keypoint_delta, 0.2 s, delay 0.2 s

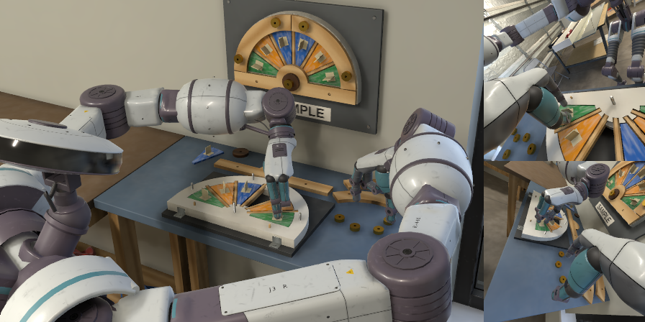R 263 805 1242, 0 100 1, -56 -1 83, 60, tips 21 3 154, 21 113 155, 9 54 93. L 46 851 1314, 1 99 -15, -2 15 99, 6, tips 21 -38 153, 24 -75 155, 9 -54 93. Camera 1755, -2 48 88, 100 5 0

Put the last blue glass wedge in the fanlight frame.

R500500500t500500500i500500500m500500500 L465467558512499496518500505t500498500i500500500m499500500
